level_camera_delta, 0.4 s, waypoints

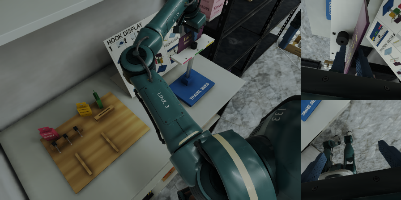R 467 380 500, 0 100 0, 96 0 28, 110. L 159 469 658, 25 94 25, -70 0 71, 22. Base. Camera 756, -2 81 58, 100 2 0

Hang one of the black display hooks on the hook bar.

R500499500 L500498500499500501513 B500500500
